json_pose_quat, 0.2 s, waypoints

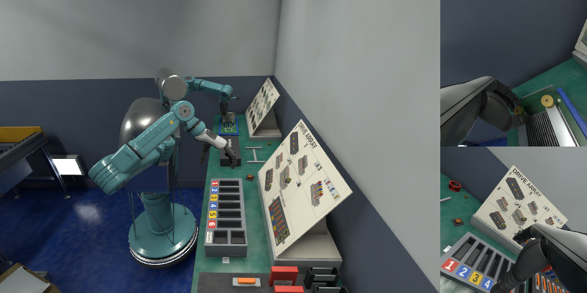R 340 -420 240, 0 0 -100, 94 -35 0, 96, tips 15 -12 123, 21 106 124, 4 106 125. L 524 459 62, 0 0 -100, 16 -99 0, 17, tips 16 -29 124, 24 -61 126, 6 -60 125. Base. Camera 255 -1069 701, 13 85 -52, 99 -17 -3
{"right": {"position": [0.340, -0.420, 0.240], "rotation": [0.000, 0.821, 0.571, 0.000], "gripper": 0.096, "thumb": [0.015, -0.012, 0.123], "index": [0.021, 0.106, 0.124], "middle": [0.004, 0.106, 0.125]}, "left": {"position": [0.524, 0.459, 0.062], "rotation": [0.000, 0.997, 0.078, 0.001], "gripper": 0.017, "thumb": [0.016, -0.029, 0.124], "index": [0.024, -0.061, 0.126], "middle": [0.006, -0.060, 0.125]}, "base": [0.000, 0.000, 0.000]}

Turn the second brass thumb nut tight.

{"right": {"position": [0.339, -0.419, 0.241], "rotation": [0.001, 0.821, 0.571, 0.001]}, "left": {"rotation": [0.001, 0.984, -0.178, 0.001], "gripper": 0.000, "thumb": [0.016, -0.045, 0.120], "index": [0.023, -0.056, 0.124], "middle": [0.006, -0.059, 0.123]}}
